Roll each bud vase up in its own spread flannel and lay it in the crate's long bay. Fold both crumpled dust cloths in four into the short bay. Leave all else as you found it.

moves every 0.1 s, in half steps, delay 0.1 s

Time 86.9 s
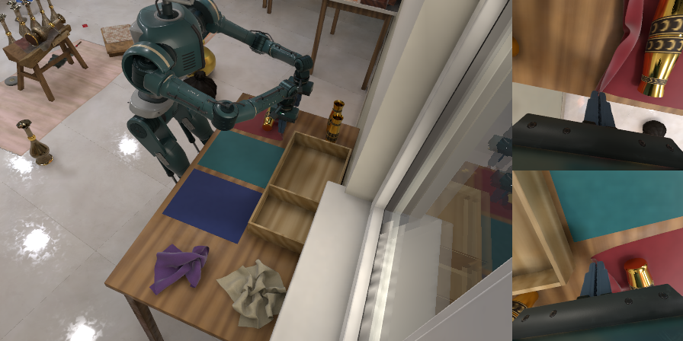C549 R541758539501600499407501537002e483700490 L561758586501600500407501537002e515718643

R491458504499500496500e500476485 L490458506499500496500e506484516
R484460504497500495500 L485458508e505478526
R481462507497500495500 L481462507497500495500e504476530
R479466509499500496500 L479466507497500495500e503472534
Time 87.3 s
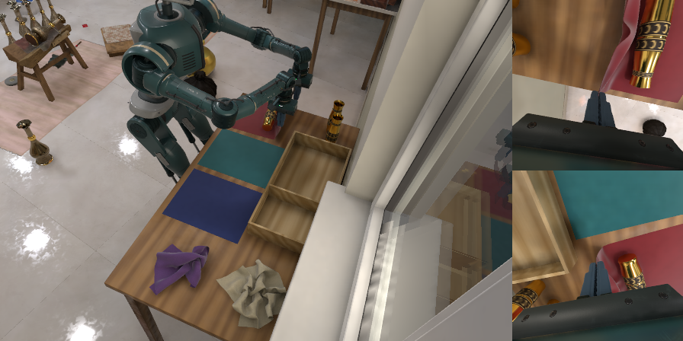C549 R538750540504600498407504537002e483697488 L559750587503600499407503537002e516716646

R474472512497500495500 L474472512498500493500e500474539
R470476512498500493500 L469476514498500493500e494484538
R467480514498500493500 L465480513496500493500e489496534
R465482513496500493500 L465482513496500493500e487498534
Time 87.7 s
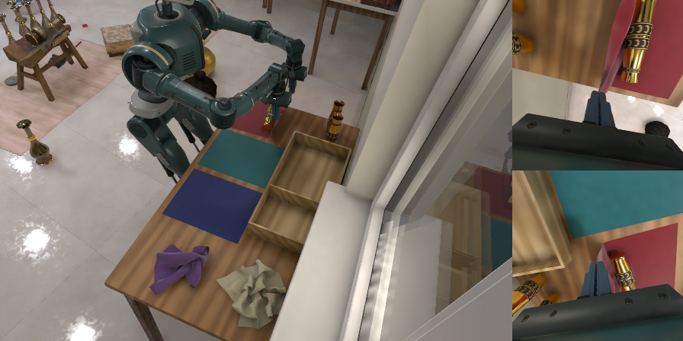C549 R532744543509600496408510537002e481694484 L552744590510599497408510537002e515711655

R463488515496500491500 L463488515496500493500
R462494517496500491500 L462494517496500493500
R460502516498500493500 L463502515496500493500
R463508515496500493500 L463508515498500493500
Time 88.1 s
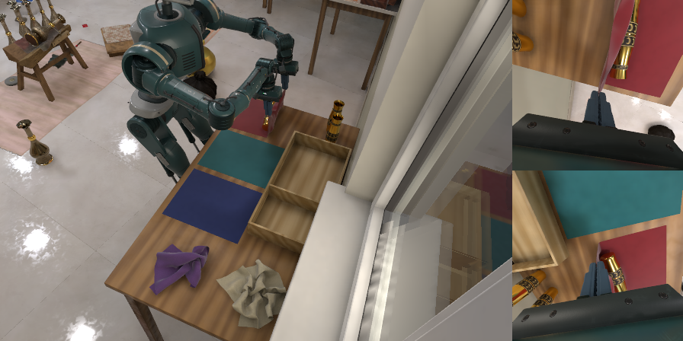C549 R523742546516599494409517537002e481693482 L544743593516599494408517537002e511711663

R463512515496500491500 L463510515498500491500
R465512515496500491500 L465512515496500491500
R465516513498500493500 L465516515496500493500
R465520515498498493500 L465520513496500493500
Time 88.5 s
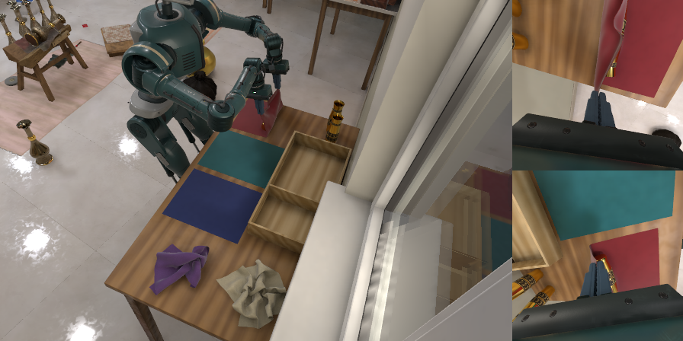C549 R516745549522597491410524536002e480695482 L536745596522597492410523536002e506713670

R465524513496500493500 L467522514496500493500
R467524514496500493500 L467524514498500493500
R472524513498500493500 L472524511497500495500
R475524510499500496500 L475524510497500495500
